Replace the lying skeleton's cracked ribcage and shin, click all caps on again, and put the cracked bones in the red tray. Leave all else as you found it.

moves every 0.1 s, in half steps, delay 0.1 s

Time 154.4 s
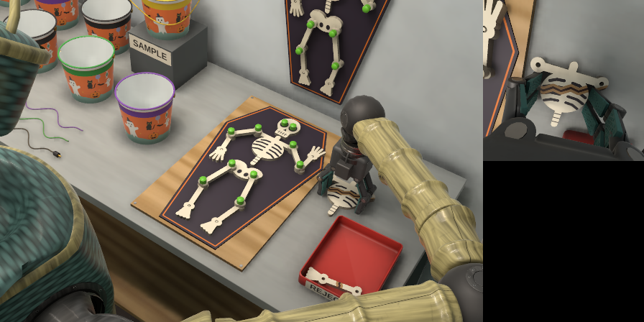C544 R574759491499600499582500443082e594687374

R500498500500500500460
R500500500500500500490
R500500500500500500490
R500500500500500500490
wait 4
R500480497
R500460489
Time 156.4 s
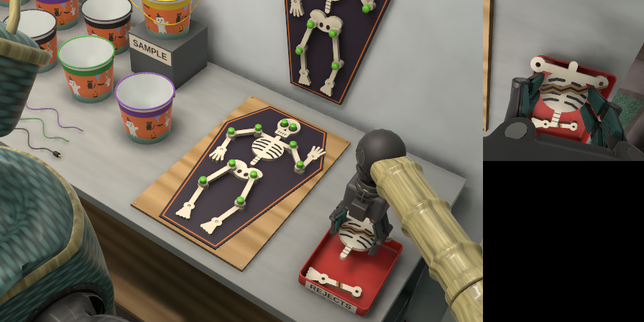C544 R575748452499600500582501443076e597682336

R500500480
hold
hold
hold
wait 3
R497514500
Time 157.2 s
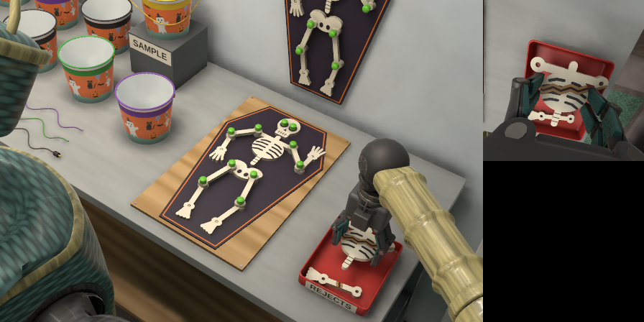C544 R575748448499600499582500443076e596682330

R496530502e501516501
R496538502e502522504
R497536500
R497526500
R497518500500500500514
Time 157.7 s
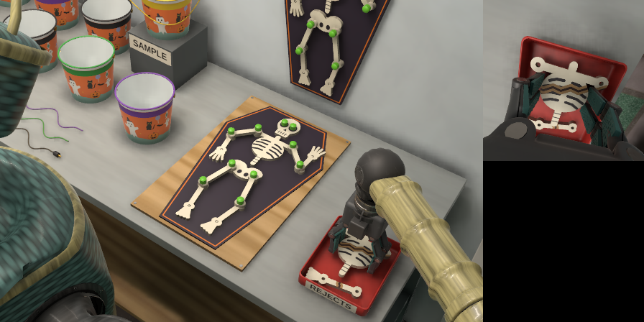C544 R575756448499600499582500443076e596686331

R499508501
hold
hold
hold
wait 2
R500478500
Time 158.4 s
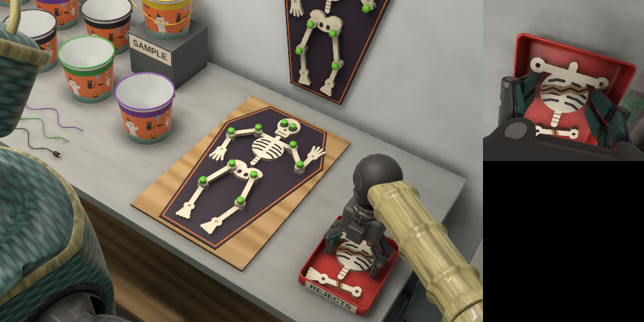C544 R574758448499600499582500443090e596687331

R500456500
R499438501
R497428500499500499500
R500422500e498476496
R500422500
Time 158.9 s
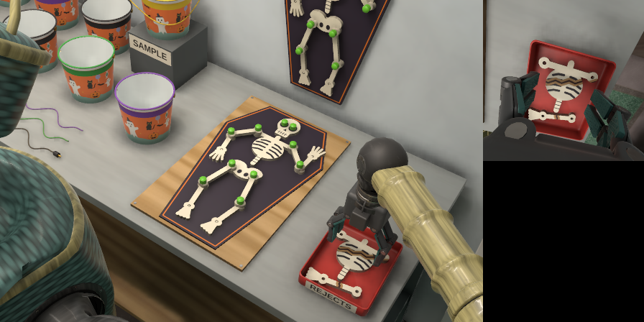C544 R574748448499600500582500443090e596681330

R500436500500500500500
R499450501
R499472501
hold
R500500500
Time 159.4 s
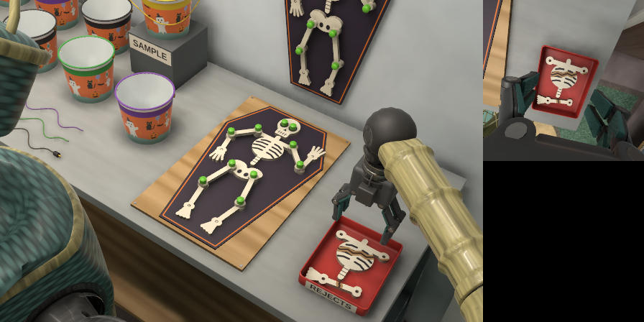C544 R574730448500600500582500443090e595676330

hold
hold
hold
hold
hold
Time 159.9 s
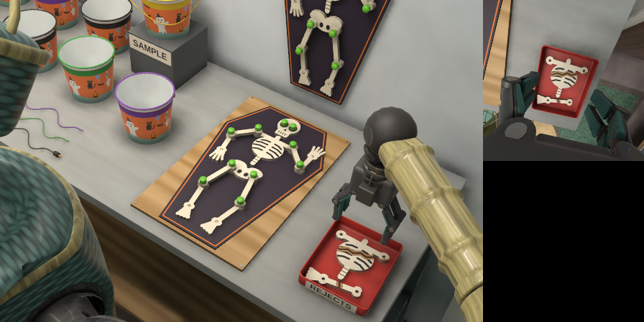C544 R574730448499600499583500443090e595676330

hold
hold
hold
hold
hold
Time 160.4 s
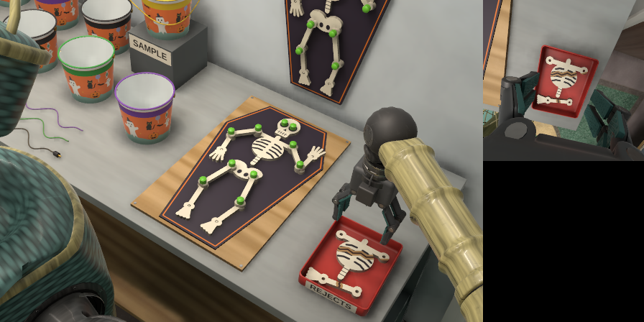C544 R574730448499600499583500443090e595676330

done
